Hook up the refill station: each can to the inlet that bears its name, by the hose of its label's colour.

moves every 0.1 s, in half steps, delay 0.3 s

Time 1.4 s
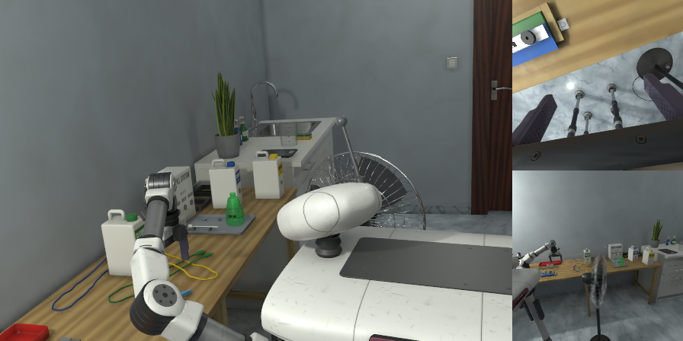C514 R433640569500600500541500591110e438624490

hold
R500498500
R500492500e500492500
R500484500e500482500
R500474500e500474500
R500468500e500466500
R500460500e500460500
R500452500e501454502
R500444500e503452503
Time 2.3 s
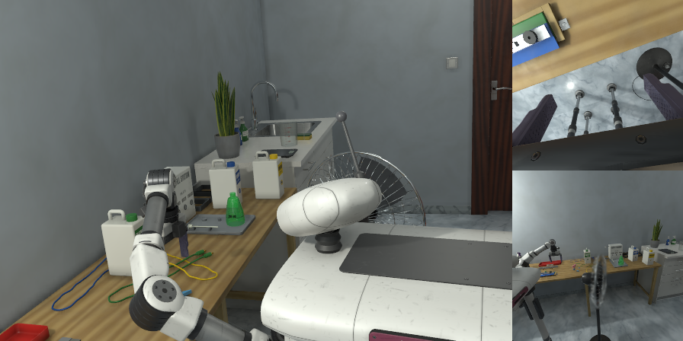C514 R433636569500600500541500591110e438619490

R500448500e503454503
R500458500e500458500
R500460500e500458500
R500460500e500458500
R500458500e500458500
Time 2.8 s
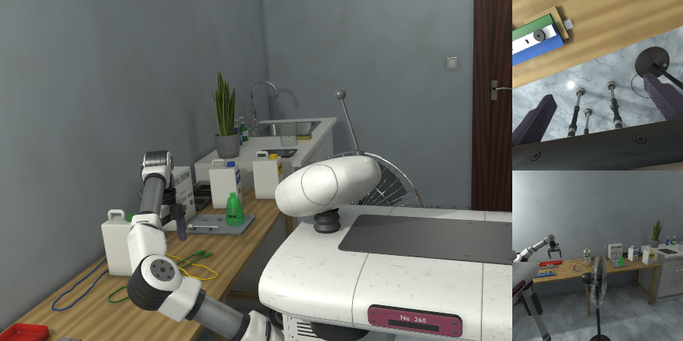C514 R433623569500600500541500591110e439608491

R500460500e498460501
R500456500e500458500
R500458500e500458500
R500458500e500458500
R500462500e499460498
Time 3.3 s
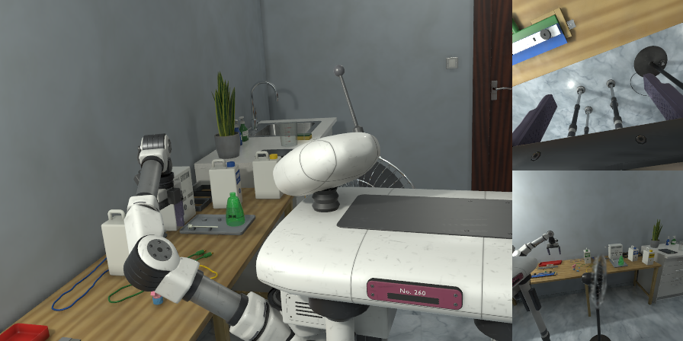C514 R433613569500600500541500591110e439597491

R500460500e500460500
R500460500e500460500
R500460500e500460500
R500460500e500460500
R500460500e500460500
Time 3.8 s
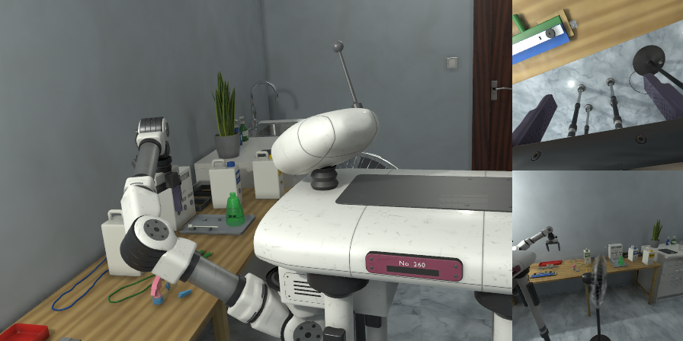C514 R433602569500600500541500591110e439586491

R500460500e500460500
R500460500e500460500
R500462500e500460500
R500460500e500460500
R500460500e500460500
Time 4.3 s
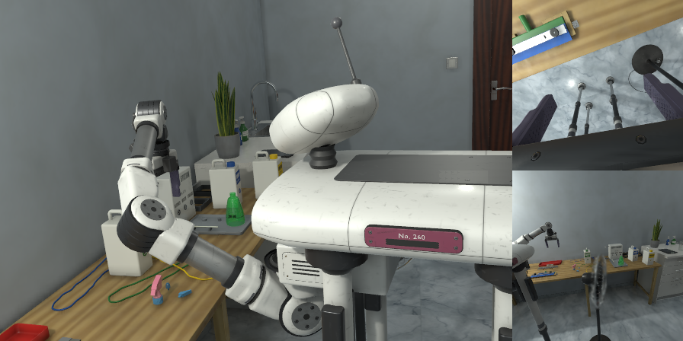C514 R433592569500600500541500591110e439576490

R500460500e500460500
R500460500e500460500
R500460500e500460500
R500460500e500460500
R500460500e500460500
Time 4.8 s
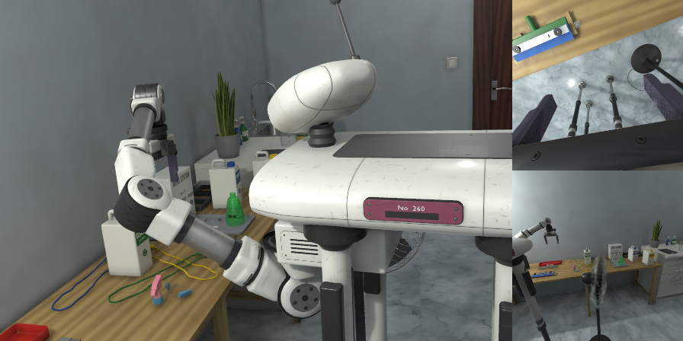C514 R433581569500600500541500591110e439565490

R500462500e500460500
R500460500e500460500
R500460500e498460501
R500464500e497460497
R500474500e496464495
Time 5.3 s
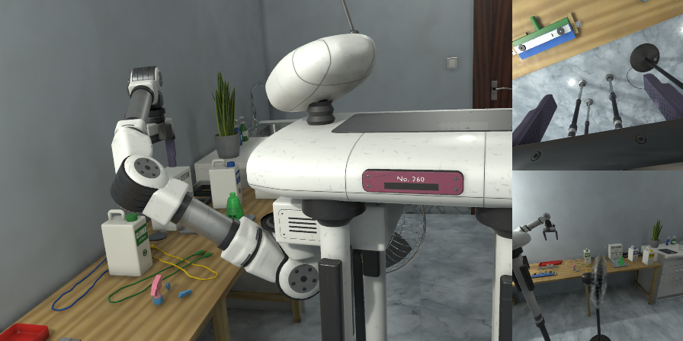C514 R433571569500600500541500591110e439555490

R500482500e499476496
R500490500e500488500
hold
hold
hold
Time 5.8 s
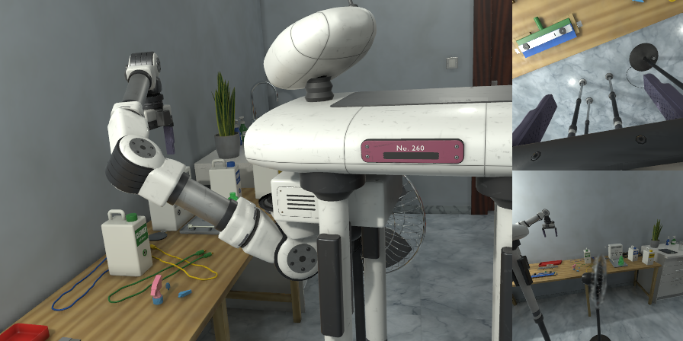C514 R433564569500600500541500591110e438548490

hold
R503500503501500497500
R509502507505502496500
R515506514510502492500e497504492
R521508518512502487500e499502490
R530506524516502484500e498504488
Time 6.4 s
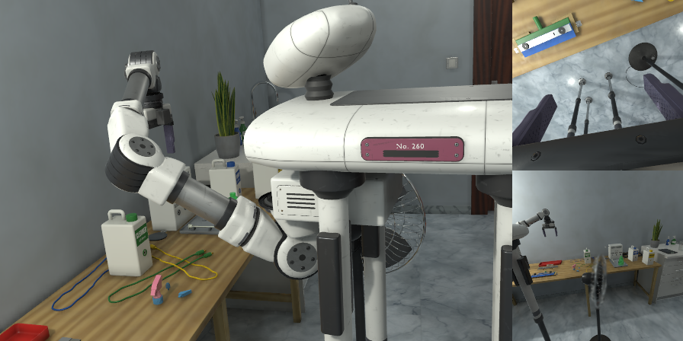C514 R434564570502600501541499591110e438548490

R540506528520502478500e495508487
R547504532523502475500e494512483
R553500536525500470500e493514481
R560492538528498467500e493514479
R567482540530496460500e493516475
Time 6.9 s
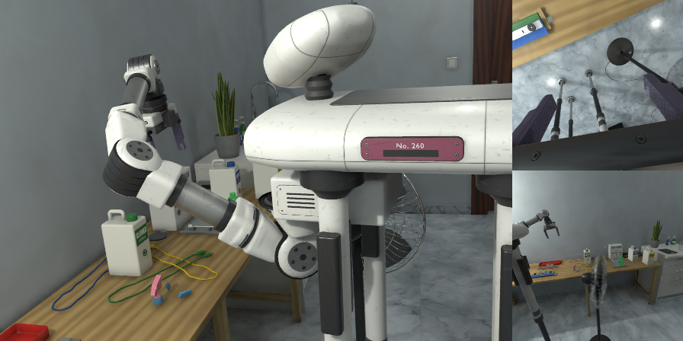C514 R441566575515598514541481589110e437549487

R571472539533494454500e494518470
R573460538533492450500e494520470
R571446534533488444500e493522468
R566432532531486438500e494524466
R554418527530482434500e494524464
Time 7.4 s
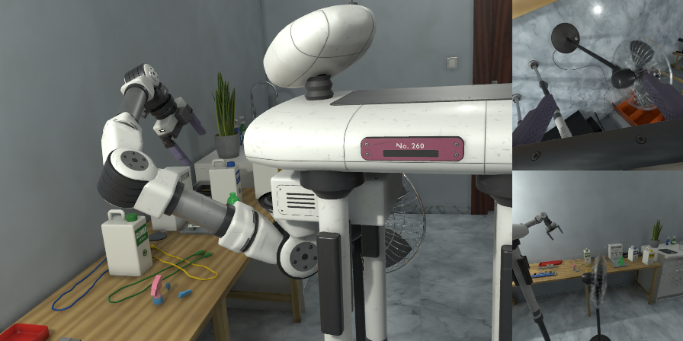C514 R460560586548577541523443579110e436554480

R540408524528478431500e495528462
R524400519526474425500e496528459
R503396514523470420500e498530458
R480398509517468416500e500530458
R455410505512466413500e502532457
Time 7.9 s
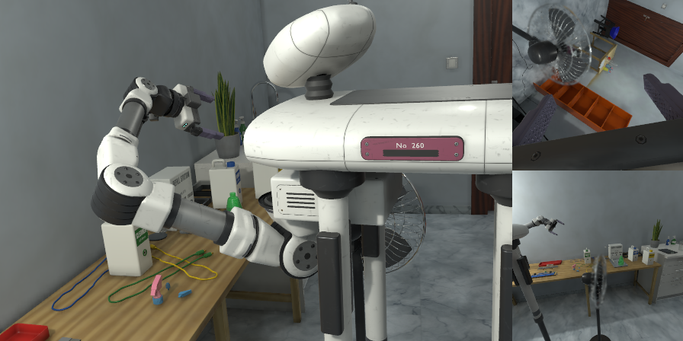C514 R472539593570527566470427561110e435559471

R432424501505464413500e502532457
R414444496500462411500e504534456
R400470493495462408500e506532458
R390502490489462408500e509532454
R384532484483462409500
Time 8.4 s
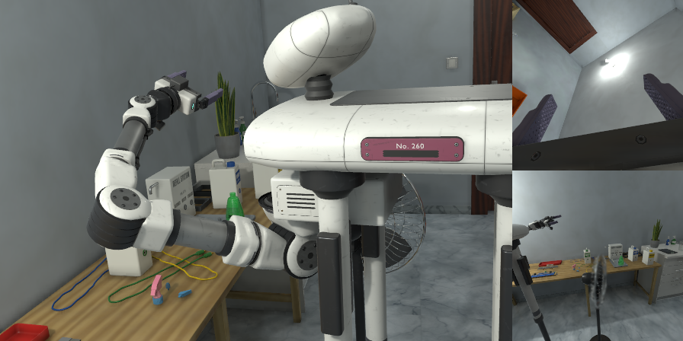C514 R460518594545475586412470537110e435567460

R384562477476462407500e516526454
R389590469471462406500e520522455
R404618462467462406500e524516453
R421640450465462406500e528512454
R442654438461462408500e531506455
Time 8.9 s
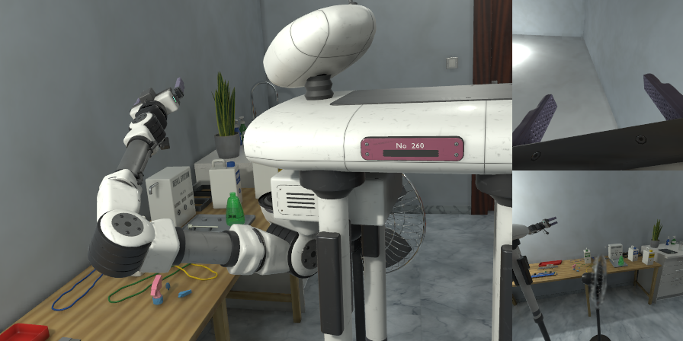C514 R434525591494474596410544507110e438573451

R465662425460464410500e533506456
R490660417459466413500e534502458
R513654411458468417500e533500463
R534642405456470424500e533496467
R553628403458474428500e532500470
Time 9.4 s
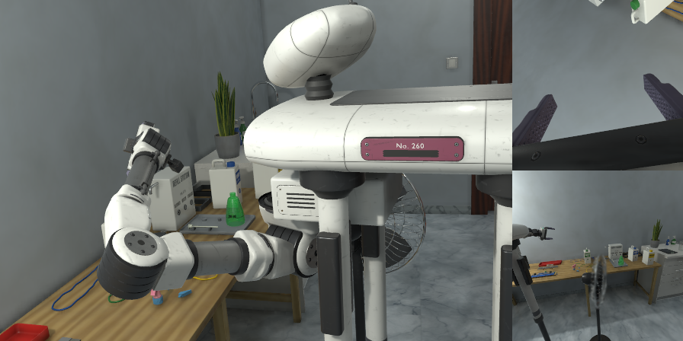C514 R418567573461532586483590459110e447577437

R565610403458476434500e529500473
R572592404460480440500e529498475
R576576409462482448500e528498477
R576560414464486453500
R572546422466488459500
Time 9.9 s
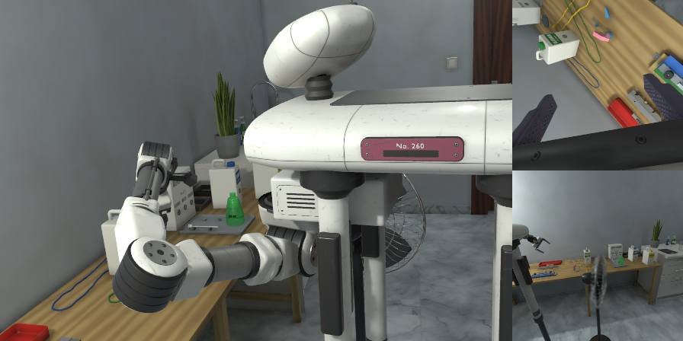C514 R432599548480579558545560434110e455578428

R565534431470490462500
R560524441474492469500
R550516450478496474500
R539510461483498481500
R528508471486498486500
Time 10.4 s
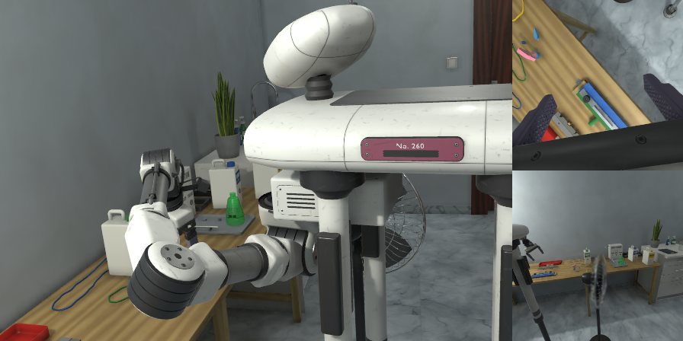C514 R450610529506594533568520429110e462578423

R519504481490498491500e501502497
R509502490
R504500499499500498500
hold
R500500500
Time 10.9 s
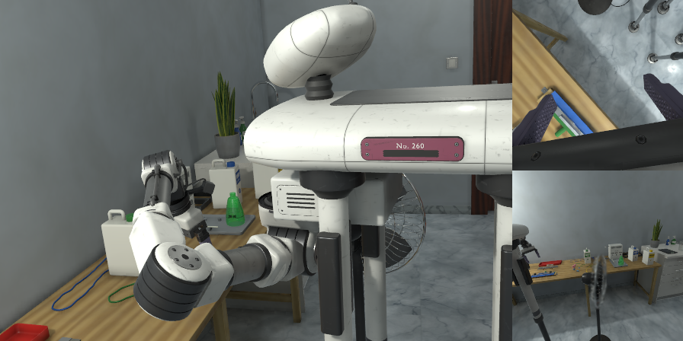C514 R457612522517596523570504429110e464578422

hold
R501498504
R508490512500498500500
R518480526499494498500
R530466542501488497500e486454526
R540454558501486497500
R547446568501484497500e457454553
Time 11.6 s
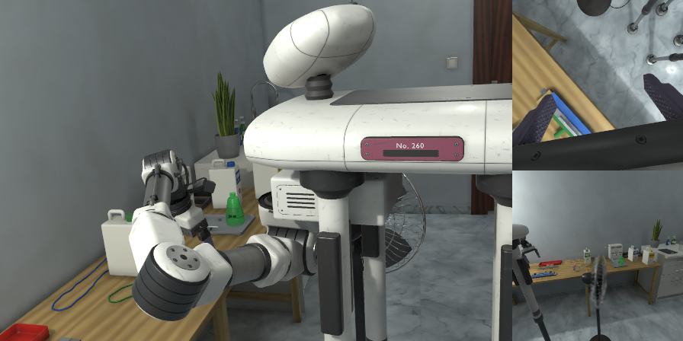C514 R458611523517596523571504430110e462576424

R551442573503482497500e432480573
R551440578503480497500e419492584
R553440577503480497500e422488598
R555440576503482497500e430484608
R554442574503482497500e439482615
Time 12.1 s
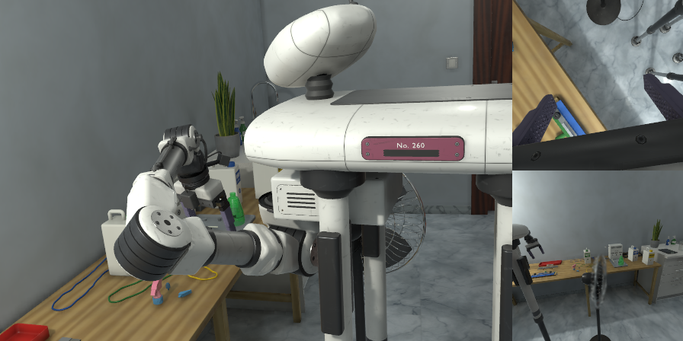C514 R470598539516595526580503441110e449566439

R553442577502480495500e448480622
R553440577502480495500e459478629
R553440577503482497500e472476631
R552440575504482499500e483478633
R552442575504480499500e494480634
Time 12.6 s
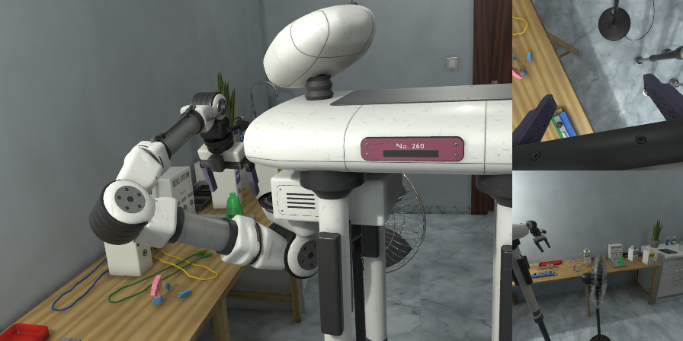C514 R482584557514594530589502454110e437561463

R549444574505482496500e506482630
R547448566503484497500e513484616
R538458552503486497500e519486589
R526472537502490499500e519484553
R514484523502494499500
